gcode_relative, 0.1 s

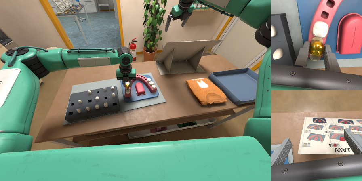R 821 -308 341, 42 -4 -91, 23 -96 15, 110. L 539 25 97, -1 0 -100, -6 -100 0, 29. Base. Camera 132 -6 549, 62 -4 -78, -6 -100 0

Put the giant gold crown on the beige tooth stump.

T2 G91 G1 X-0.6 Y0.4 Z-2.3 A0.0 B0.0 C0.0 S19.8
